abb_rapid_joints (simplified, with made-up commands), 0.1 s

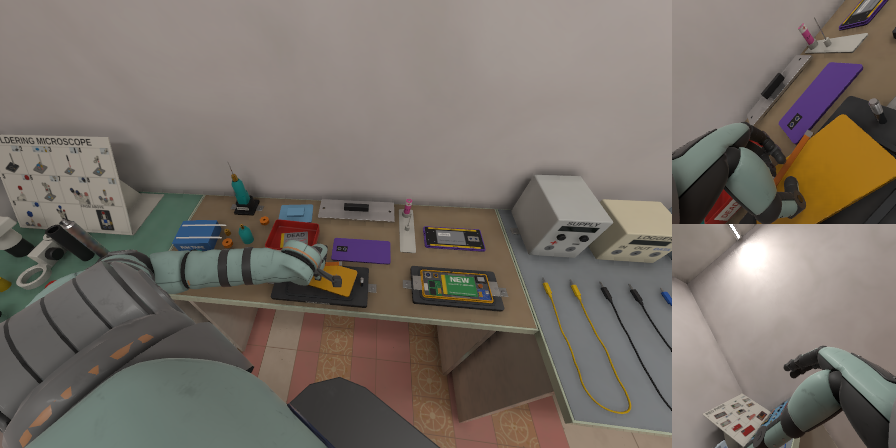R joints -35 14 -3 112 43 52 19, 296 -393 159, 100 5 8, 2 -93 36, 81, tips 13 -10 103, 18 89 104, 3 90 105. L joints 3 57 -33 123 33 -89 106, 357 330 42, -1 0 -100, -89 -45 1, 10, tips 14 -23 91, 15 -55 92, 5 -37 62. Torso joints 284. Base. Head 37 45. Camera 97 49 659, 50 42 -76, 60 -80 -5
T_ROB_R: MoveAbsJ [-34.7,13.8,-2.9,112.0,42.8,52.2,19.0], v10, fine, tool0;
T_ROB_R: g_MoveTo 80.6;
T_ROB_R: Set_thumb [12.6,-10.3,103.3];
T_ROB_R: Set_index [17.8,89.0,104.3];
T_ROB_R: Set_middle [3.4,89.6,105.3];
T_ROB_L: MoveAbsJ [2.6,57.3,-33.0,122.9,33.2,-88.7,105.9], v10, fine, tool0;
T_ROB_L: g_MoveTo 10.1;
T_ROB_L: Set_thumb [14.3,-23.3,90.7];
T_ROB_L: Set_index [14.9,-55.4,91.7];
T_ROB_L: Set_middle [5.3,-36.7,62.3];
Set_torso [283.7];
Set_base [0.0,0.0,0.0];
Set_head [37.0,45.5];

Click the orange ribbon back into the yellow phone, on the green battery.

T_ROB_L: MoveAbsJ [3.7,54.8,-31.7,119.7,33.9,-90.9,108.4], v150, fine, tool0;
T_ROB_L: Set_thumb [15.0,-23.4,91.1];
T_ROB_L: Set_index [14.9,-55.5,91.8];
T_ROB_L: Set_middle [5.4,-36.7,62.4];
Set_base [-0.1,0.1,0.0];
Set_head [36.9,45.5];
